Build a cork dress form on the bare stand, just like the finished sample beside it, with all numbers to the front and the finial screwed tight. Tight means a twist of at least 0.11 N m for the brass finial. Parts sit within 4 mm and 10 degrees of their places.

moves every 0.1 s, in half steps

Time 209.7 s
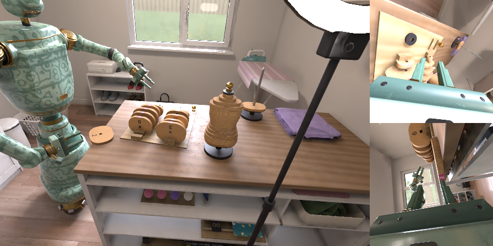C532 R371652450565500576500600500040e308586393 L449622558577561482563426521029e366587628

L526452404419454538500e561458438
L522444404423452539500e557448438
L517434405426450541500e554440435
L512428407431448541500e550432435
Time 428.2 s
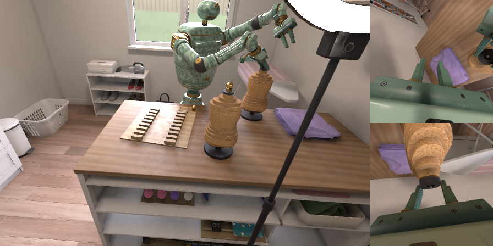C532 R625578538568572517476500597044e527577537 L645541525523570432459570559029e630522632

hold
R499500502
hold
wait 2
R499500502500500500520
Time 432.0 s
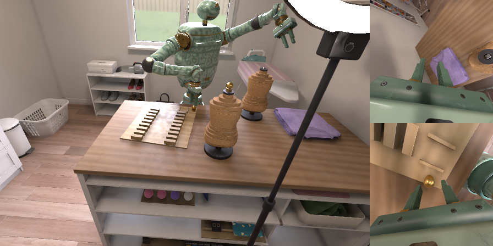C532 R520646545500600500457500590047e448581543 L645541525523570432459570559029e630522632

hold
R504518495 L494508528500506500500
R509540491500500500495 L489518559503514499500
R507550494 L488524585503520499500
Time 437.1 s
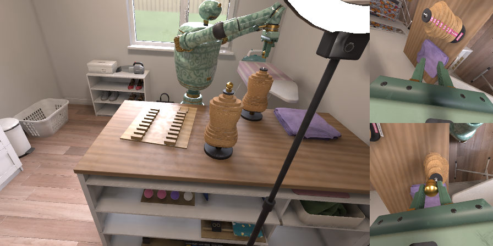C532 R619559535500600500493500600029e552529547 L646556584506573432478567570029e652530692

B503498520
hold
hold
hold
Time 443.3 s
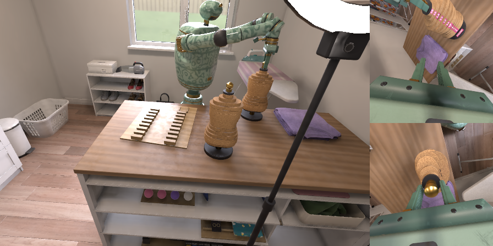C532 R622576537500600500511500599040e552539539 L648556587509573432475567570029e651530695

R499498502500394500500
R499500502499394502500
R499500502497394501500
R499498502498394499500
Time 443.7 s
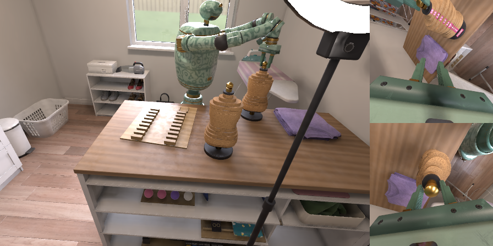C532 R622576537500600500437500578040e554544539 L648556587509573432475567570029e651530695

R498498499500394500500e500512500
R498500499499394502500e497502501
R497500501500394500500e503498499
R499500502500394500500e498500499
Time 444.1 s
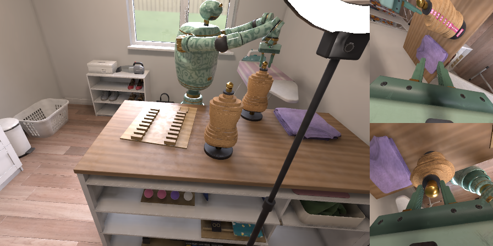C532 R622576537500600500401500510040e554545539 L648556587509573432475567570029e651530695

R497500501500394500500e496502498
R498498499498392499500e503502499
R498498499498392499500e501500498
R499500502500394500500e498502499
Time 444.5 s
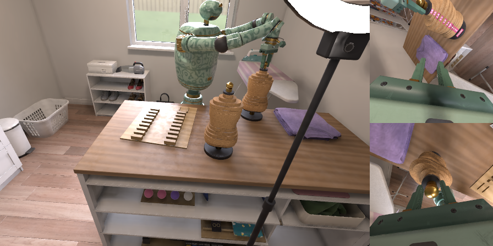C532 R622576537500600500423500436040e554546539 L648557587509573432475567570029e651530695

R499498502500394500500e498498499
R499498502500392500500e500498500
R498498499500392500500e500500500
R498500499500394500500e498502499
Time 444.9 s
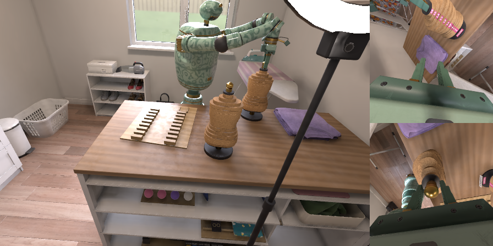C532 R622576537500600500491500400040e554545539 L648556587509573432475567570029e651530695

R500500500498394499500
R500498500498402499500
R500500500500438500500
R500500500500476500500
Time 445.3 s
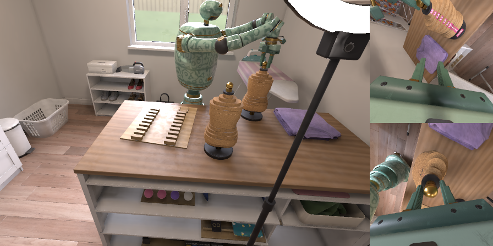C532 R622576537500600500554500416040e555548540 L648556587509573432475567570029e651530695

hold
R497498501499500502492
hold
R500498500500502500492
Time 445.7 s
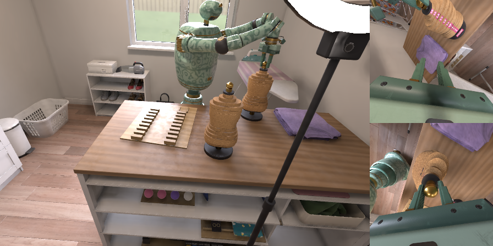C532 R622576537500600500556500417032e555548540 L648556587509573432475567570029e651530695

hold
R501500498500508500492
R501500498500544500500
R500500500500584500500
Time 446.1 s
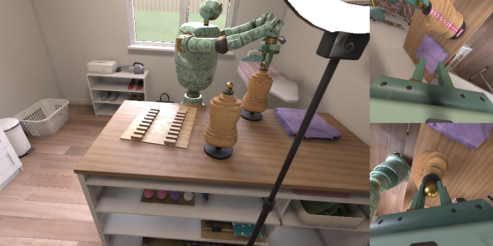C532 R622576537500600500544500410029e555547540 L648556587509573432475567570029e651530695

R500500500500604500500
R500500500501608498500
R500500500501606498500
R500500500500606500500
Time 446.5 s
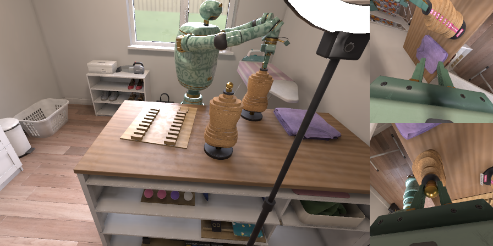C532 R622576537500600499468499405029e552542539 L648556587509573432475567570029e651530695

R499500502502606501500
R499500502500606500500
R501500503500606500500
R501500503501608498500e493470506
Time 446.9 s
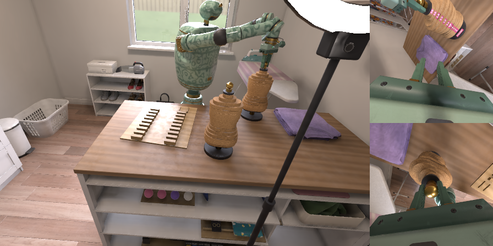C532 R622576537500600499410499456029e551536540 L648556587509573432475567570029e651530695

R501500503501606498500
R501500503500606500500
R501502503500606500500
R501500503500606500500
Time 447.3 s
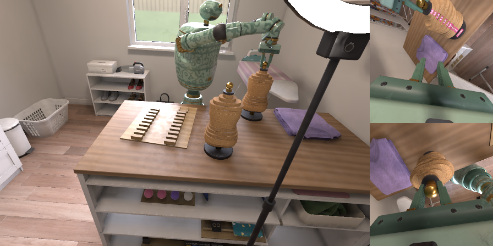C532 R622575537500600500406500533029e550530541 L648556587509573432475567570029e651530695

R501500503500606500500e500490504
R502500501500606500500e499498502
R502500501500606500500e502502501
R502500501500606500500
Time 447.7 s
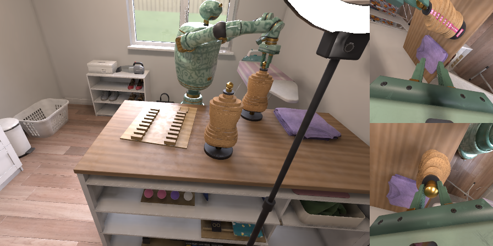C532 R622575537500600500457500590029e550529542 L648556587509573432475567570029e651530695

R502500501500606500500e500502500
R502500501498606499500e499506497
R502500501498606499500e501504498
R502500501500606500500e500502500
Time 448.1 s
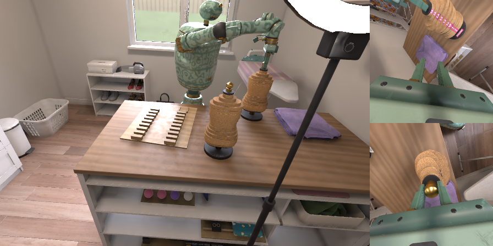C532 R622576537500600500534500594029e550529542 L648556587509573432475567570029e651530695

R502500501500606500500e502500501
R500500500498606499500e499502497
R500500500498606499500
R500500500500606500500e497496501
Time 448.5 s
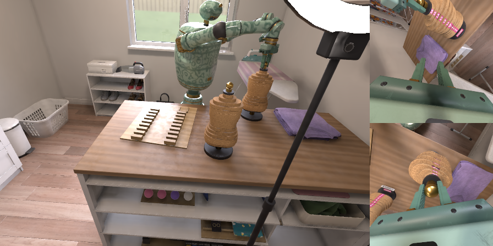C532 R622576537500600500591500542029e550528542 L648557587509573432475567570029e651530695

R500500500500606500500e501504498
R500500500500606500500
R500500500500608500500
R500500500500600500500
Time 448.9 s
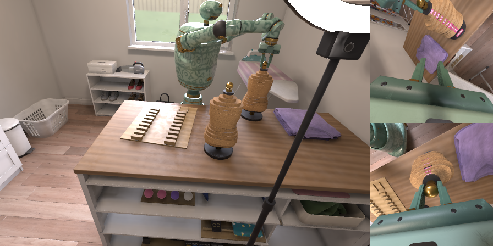C532 R622576537500600500594500466029e550527542 L648556587509573432475567570029e651530695

R500500500500564500500
hold
hold
hold
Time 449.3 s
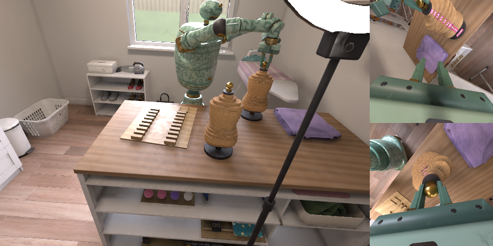C532 R622576537500600500581500441029e550525543 L648556587509573432475567570029e651530695

R500500500500500500511
hold
hold
hold
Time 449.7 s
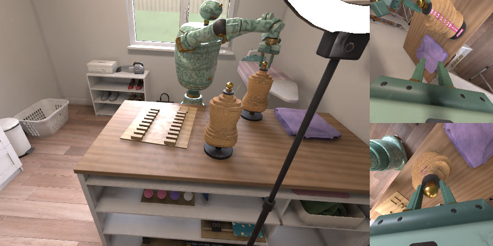C532 R622576537500600500581500441040e550525543 L648556587509573432475567570029e651530695

R497498501500476500500
R497498501500434500500
R500500500500404500500
R501500498500394500500
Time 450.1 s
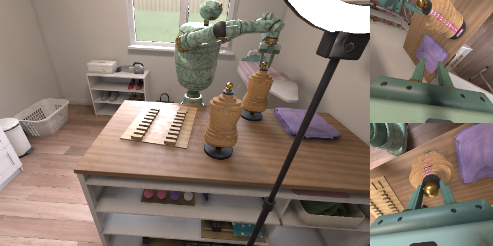C532 R622576537500600500599500488040e550528542 L648556587509573432475567570029e651530695

R500500500500394500500
R500498500498394499500
R499498502498394499500
R499500502500392500500
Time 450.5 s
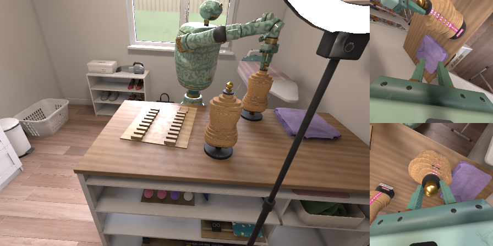C532 R622576537500600500578500562040e551533540 L648556587509573432475567570029e651530695

R499500502500394500500
R500498500500394500500
R500498500499394502500
R499500502497394501500
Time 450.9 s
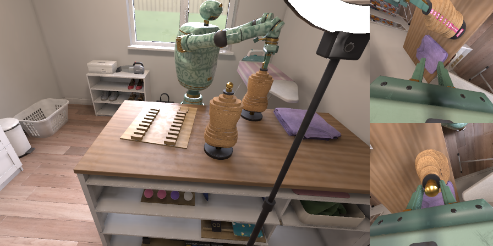C532 R622576537500600500520500598040e552539539 L648556587509573432475567570029e651530695

R499500502498394499500
R498500499500394500500
R499500502500394500500
R499498502498394499500
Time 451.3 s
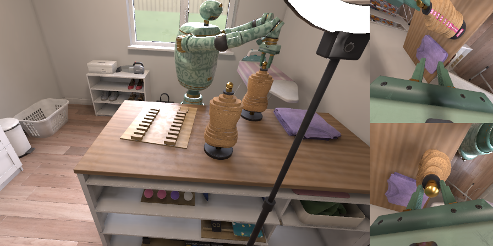C532 R622576537500600500437500578040e553544539 L648556587509573432475567570029e651530695

R499498502497394501500e505506502
R497500501499394502500
R497498501500394500500e498502499
R500500500500392500500e500496500
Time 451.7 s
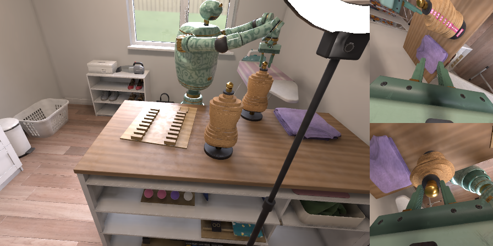C532 R622576537500600500401500511040e554546539 L648556587509573432475567570029e651530695

R500498500498392499500e498496499
R499498502500394500500e498498499
R497498501500394500500e496502498
R497500501500392500500e503500499
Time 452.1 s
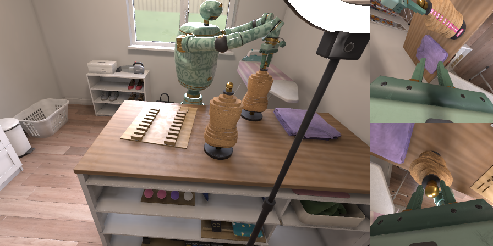C532 R622576537500600500423500436040e554545539 L648556587509573432475567570029e651530695

R498500499498394499500e501502498
R498498499498394499500e501500498
R498498499500392500500e498500499
R497498501500392500500e504498500
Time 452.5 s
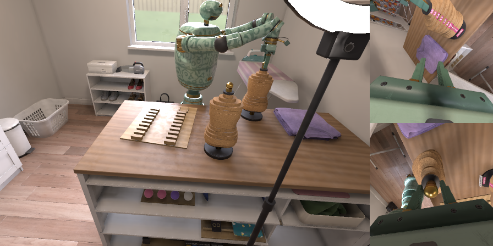C532 R622576537500600500491500400040e554545539 L648556587509573432475567570029e651530695

R500498500500394500500e504500502
R500498500500394500500
R500500500498416499500e506508501
R500500500498460499500
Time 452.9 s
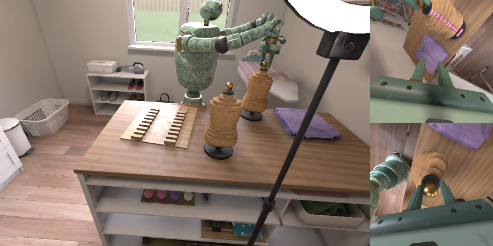C532 R622576537500600500554499416040e554547539 L648556587509573432475567570029e651530695

R497500501500490500500
hold
R499500502500500500492
R500498500
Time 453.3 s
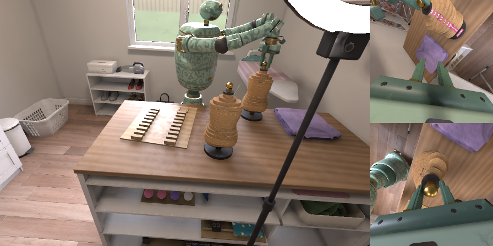C532 R622576537500600500556500417032e554547539 L648556587509573432475567570029e651530695

hold
R500498500500502500492
hold
hold
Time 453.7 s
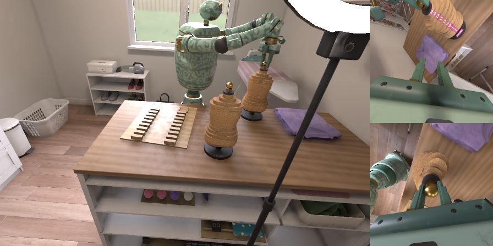C532 R622576537500600500555500416029e554547539 L648556587509573432475567570029e651530695

R501498498500524500500
R498500499500566500492
R498500499500596500500
R500500500502606501500
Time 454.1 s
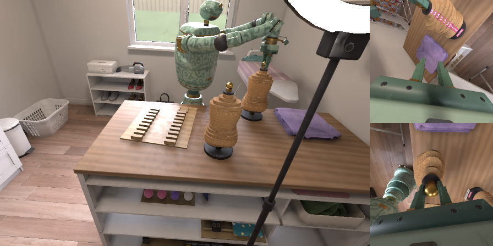C532 R622576537500600499508499400029e553544539 L648556587509573432475567570029e651530695

R500500500502606501500
R499500502500606500500
R499500502500606500500
R499500502500608500500
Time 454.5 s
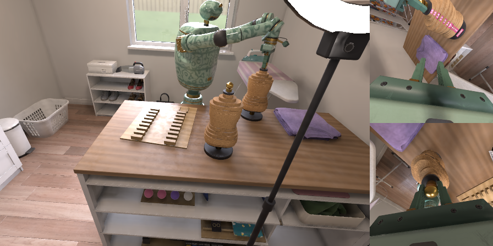C532 R622576537500600499434499424029e552538539 L648556587509573432475567570029e651530695

R499500502501606498500
R499500502501606498500
R501500503500606500500
R501500503500608500500
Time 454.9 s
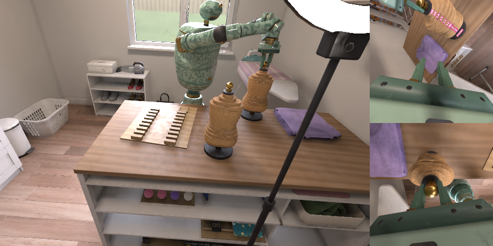C532 R622576537500600499400500494029e551533540 L648556587509573432475567570029e651530695

R501500503501606498500
R501500503500606500500
R501500503500606500500
R501500503500606500500e497498501
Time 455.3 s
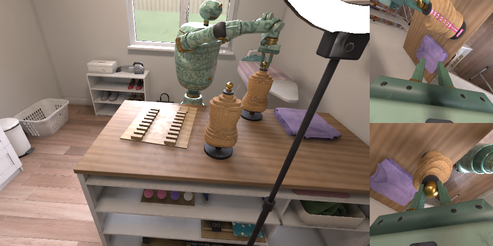C532 R622576537500600500425500567029e550529542 L648556587509573432475567570029e651530695

R502500501500606500500e499508497
R502500501501606498500
R502500501500608500500e497496503
R502500501500608500500e502500501
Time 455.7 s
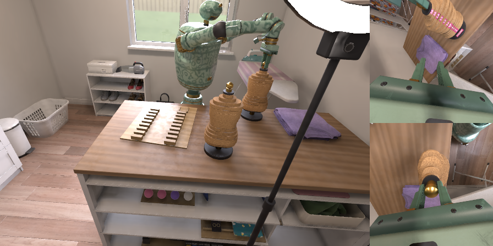C532 R622576537500600500495500600029e550528542 L648556587509573432475567570029e651530695

R502500501500606500500e503504499
R502500501498604499500e503502499
R503500499498606499500e498502499
R503500499498606499500e498502499
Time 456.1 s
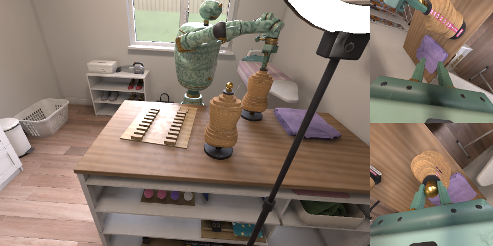C532 R622576537500600500567500574029e550529542 L648556587509573432475567570029e651530695

R501500498500606500500
R501500498500606500500e502498501
R501500498500608500500e501504498
R500500500500608500500
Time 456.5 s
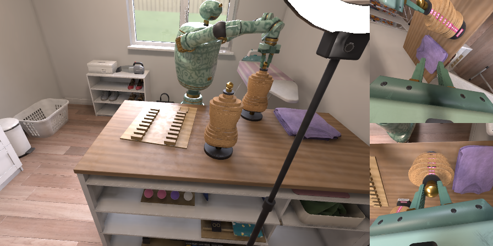C532 R622576537500600500600500505029e550529542 L648556587509573432475567570029e651530695

R500500500499606502500
R500500500499608502500
R500500500499584502500
R498500499500540500500
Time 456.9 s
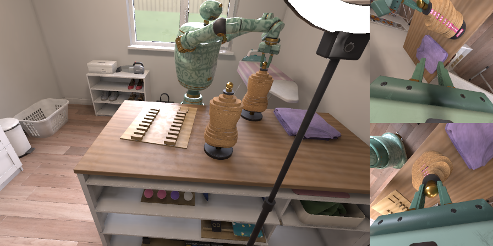C532 R622576537500600500582500442029e550525544 L648556587509573432475567570029e651530695

R498500499500510500500
hold
hold
R500500500500500500511
hold
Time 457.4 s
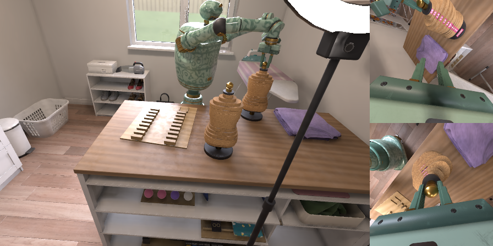C532 R622576537500600500581500441040e550524544 L648556587509573432475567570029e651530695

hold
hold
R497498501500476500500
R497498501500434500500
